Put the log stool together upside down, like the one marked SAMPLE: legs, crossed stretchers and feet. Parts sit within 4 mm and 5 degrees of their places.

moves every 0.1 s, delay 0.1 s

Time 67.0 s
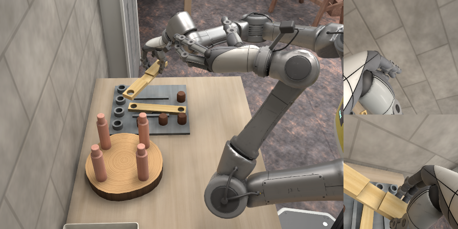C543 R482699521501600500413500549034t514524634i526574635m507574635r489547560e578673552 L517604429455489589588475541104t509510633i525388635m506387635r489387631e535682373

R486486472499481501500t503536487
R486487471500481501500t503536487
R486488471500481501500t503536487
R486489471499481500500t503536487
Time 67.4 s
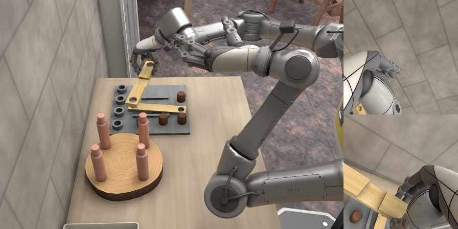C543 R475693509500600500402500521034t514524634i526574635m507574635r489547560e573668548 L517604429455489589588475541104t509510633i525388635m506387635r489387631e535682374

R485491470499481500500t503536487
R485492469500481501500t503536487
R485494468500481501500t503536487
R485495468499481500500t503536487
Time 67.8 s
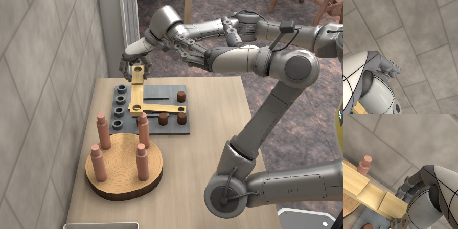C543 R468690496500600500400500492034t514524634i526574635m507574635r489547560e567665541 L517604429455489589588475541104t509510633i525388635m506387635r489387631e535682374

R484497467499481500500t503536487
R484499466500482501500t503536487
R483501465500482501500t503536487
R483503464499481501500t503536487
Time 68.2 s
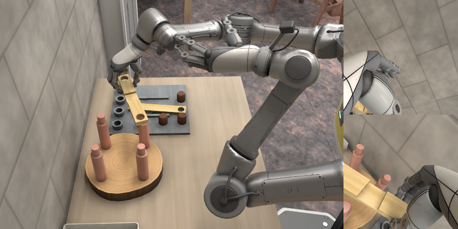C543 R460689481500600500407501464034t514524634i526574635m507574635r489547560e559663531 L517604429455489589588475541104t509510633i525388635m506387635r489387631e535682374

R482506463499481501500t503536487
R481508463500482501500t503536487
R482511465500483500500t503536487
R485512470500486500500t503536487
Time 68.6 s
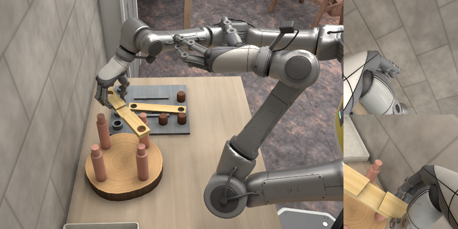C543 R452692465500600500421500438034t514524634i526574635m507574635r489547560e551659514 L517604429455489589588475541104t509510633i525388635m506387635r489387631e535682374

R492512480500491501500t503536487
R498511491500496501500t503536487
R501506499t503536487
R502501501t503536487
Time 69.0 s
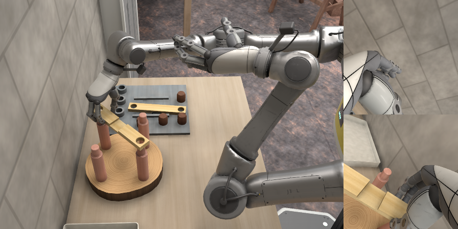C543 R447698456500600500431500427034t514524634i526574635m507574635r489547560e547657498 L517604428455489589588475541104t509510633i525388635m506387635r489387631e535682374

Rt503536487
Rt503536487
Rt503536487
Rt503536487
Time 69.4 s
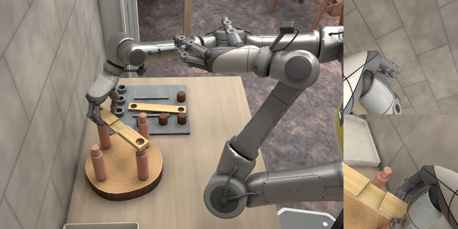C543 R446698456500600500431500427034t514524634i526574635m507574635r489547560e547657498 L517604428455489589588475541104t509510633i525388635m506387635r489387631e535682374

R504499501t503536487
Rt503536487
Rt503536487
Rt503536487
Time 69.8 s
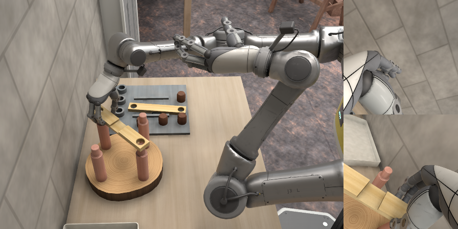C543 R447699456500600500431500427034t514524634i526574635m507574635r489547560e547658499 L517604429455489589588475541104t509510633i525388635m506387635r489387631e535682374

R503498500t503536487m499483494
Rt503536487
R503500500499500499500t503536487
R503502499499500498500t503536487
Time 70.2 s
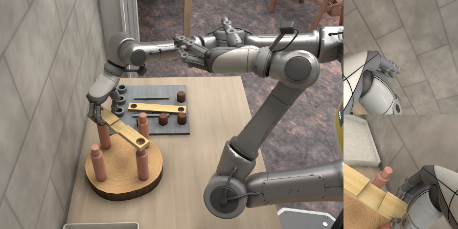C543 R447699456500600500431500427034t514525634i526574635m507575635r489547560e547658499 L517604429455489589588475541104t509510633i525388635m506387635r489387631e535682374

R503505499500501497500t503536487
R503507499t503536487
R503509499t503536487i497480494
R502511500t503536487
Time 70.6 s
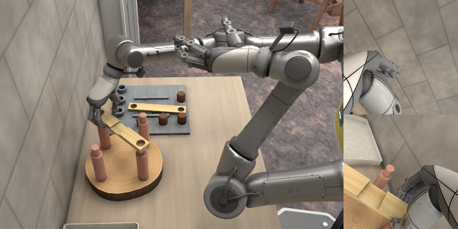C543 R447702456503600499431502428034t514525634i526574635m507575635r489547560e546658497 L517604428455489589588475541104t509510633i525388635m506387635r489387631e535682374

R502512500t503536487
R503512500t503536487
R503510500t503536487
R502506500t503536487
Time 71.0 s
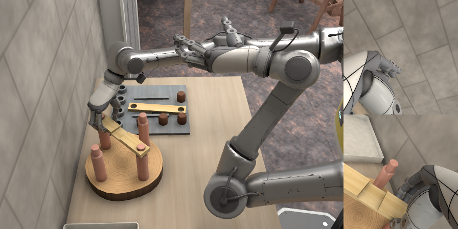C543 R447708456503600499431502428034t514525634i526574635m507575635r489547560e547661496 L517604429455489589588475541104t509510633i525388635m506387635r489387631e535682374

R502502500t503536487
R503500500t503536487
Rt503536487
Rt503536487
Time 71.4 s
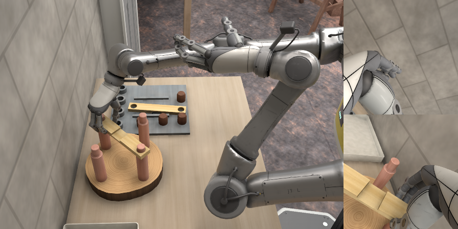C543 R447708456503600499431502428034t514524634i526574635m507575635r489547560e547661495 L517604428455489589588475541104t509510633i525388635m506387635r489387631e535682374

Rt503536487
Rt501519495i498490497m500491497
Rt500499500i500499500m500499500
R503499500i500501500m500501500
R503498500
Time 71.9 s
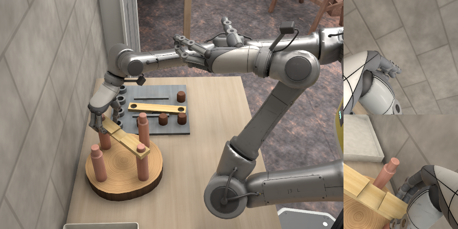C543 R447708456503600499431502428036t514522634i526575635m507575635r489547560e547662496 L517604428455489589588475541104t509510633i525388635m506387635r489387631e535682374

R503493500t500501500i500501500m500501500
R503483500t500500499i500501500m500501500
R503475501500503501500t499497500i500505500m500505500e499487505
R505472502500508500500t499494500i500508500m500509500r500498505
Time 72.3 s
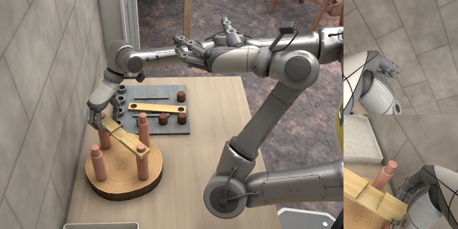C543 R447704456503600499430502428039t514521634i526577636m507577636r489547560e547660496 L516604429455489589588475541104t509510633i525388635m506387635r489387631e535682374

R508471507500513500500t499492500i500510500m500510500
R512472512500516500500t499495500r500499506
R516476517500518500500r500499506
R519483521500519500500r500499505
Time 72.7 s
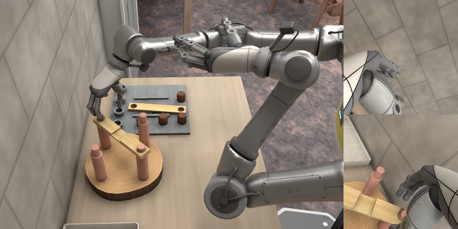C543 R450692460503600499417502444056t513514634i526587636m507587636r489545566e549658507 L517604428455489589588475541104t509510633i525388635m506387635r489387631e535682374

R520489522500519500500r500499504
R520494522500519500500
R520498521500518499500t500501500
R519501521500518499500
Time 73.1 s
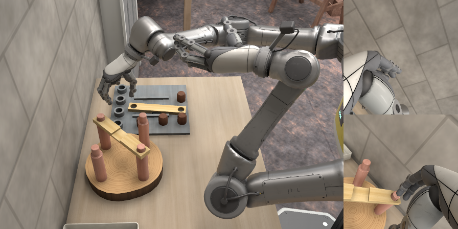C543 R459688470501600499404501471057t513514634i526587636m507588636r489544571e554660522 L517604429455489589588475541104t509510633i525388635m506387635r489387631e535682373

R518502521500519499500
R518503520500519499500
R518505520501519499500
R517506519501518499500e508505511
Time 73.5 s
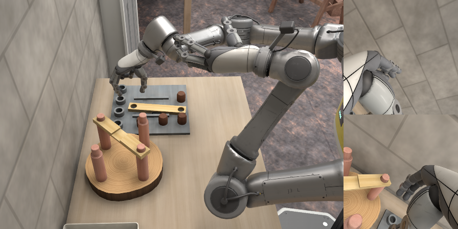C543 R466689479501600498400501499057t513514634i526587636m507588636r489544571e559664531 L517604429455489589588475541104t509510633i525388635m506387635r489387631e535682373

R516508518501518499500e507505509
R516508517501519500500
R516509517501519500500
R516510517500518499500
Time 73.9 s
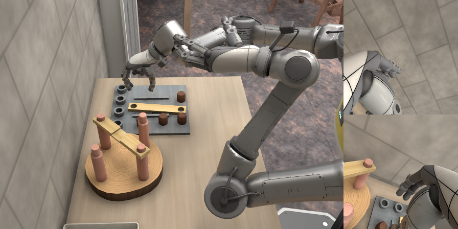C543 R473693487500600498404501528057t513514634i526587636m507588636r489544571e563667536 L517604429455489589588475541104t509510633i525388635m506387635r489387631e535682373

R515512517500518499500
R515512516501519499500
R515513515501519499500
R514514515501519499500
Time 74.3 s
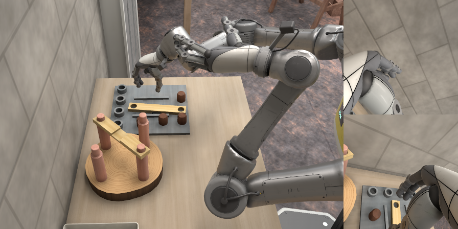C543 R479698495500600498416501554057t513514634i526587636m507588636r489544571e566672538 L517604429455489589588475541104t509510633i525388635m506387635r489387631e535682373

R514515515501519499500e503509500
R514515515501518500500
R514515514501518499500e503506501
R515516514501519499500e502496504
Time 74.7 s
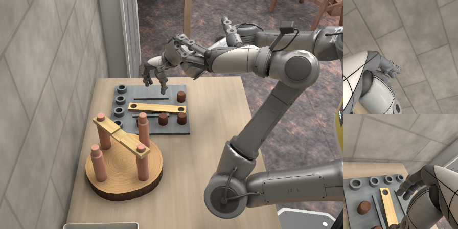C543 R485705502500600498434501575057t513514634i526587636m507588636r489544571e568676539 L517604429455489589588475541104t509510633i525388635m506387635r489387631e535682374

R515516515501519500500e502490507
R515517515501519500500e502489507
R514518515500518499500e501488506
R514518514500518499500e500489504
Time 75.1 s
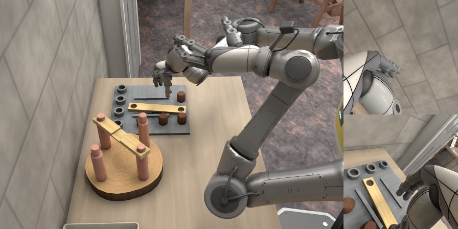C543 R491713509500600499459500591057t513514634i526587636m507588636r489544571e570674543 L517604429455489589588475541104t509510633i525388635m506387635r489387631e535682373

R515520515500519500500e500490504
R515522514500519500500e500492503
R514523514501518499500e499493501
R513525513501518499500e496492498
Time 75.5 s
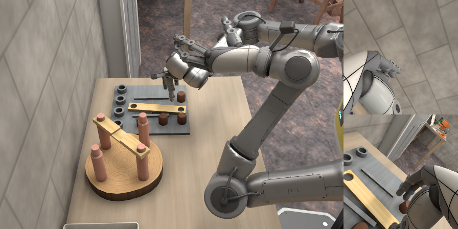C543 R498725517500600500490500599057t513514634i526587636m507588636r489544571e571669546 L517604429455489589588475541104t509510633i525388635m506387635r489387631e535682373

R510525510500516500500e496495497
R506521505500512500500e495496495
R503513501500507500500e494497494
R502504500500503500500e496499496
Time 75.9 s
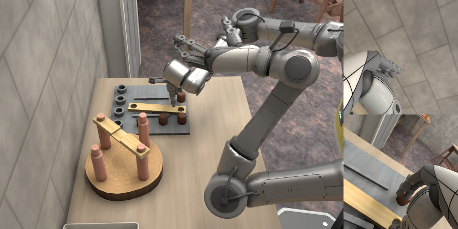C543 R501734520500600500508500600057t513514634i526587636m507588636r489544571e570667545 L517604429455489589588475541104t509510633i525388635m506387635r489387631e535682373

hold
hold
R501499499
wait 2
R499499498
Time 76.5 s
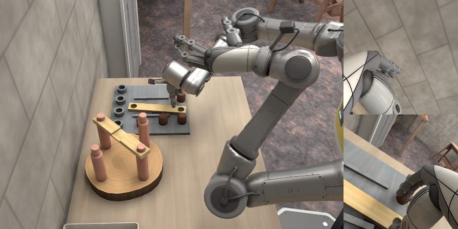C543 R501734520500600500509500600057t513514634i526587636m507588636r489544571e570666545 L517604429455489589588475541104t509510633i525388635m506387635r489387631e535682374

hold
hold
hold
R501508499
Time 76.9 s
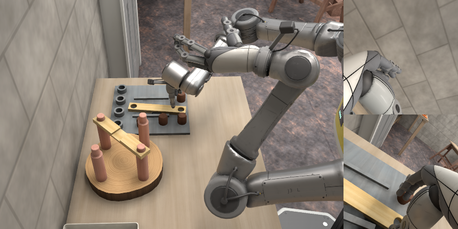C543 R500735520500600500509500600057t513514634i526587636m507588636r489544571e569666544 L517604429455489589588475541104t509510633i525388635m506387635r489387631e535682373

R501517499t500502500i500498500m500498500
R501521499t501505500i500495500m500495500
R501522500m500495500
R501520499t501504500i500495500m500495500
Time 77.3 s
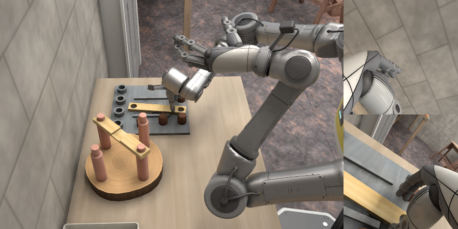C543 R500742519500600500509500600051t513517634i526584636m507584636r489544571e569670543 L517604429455489589588475541104t509510633i525388635m506387635r489387631e535682373

R502516499t501504500i500495500m500495500
R501508499i500494500m500494500
R501502499t501503500i500494500m500494500
Rt501503500i500494500m500494500
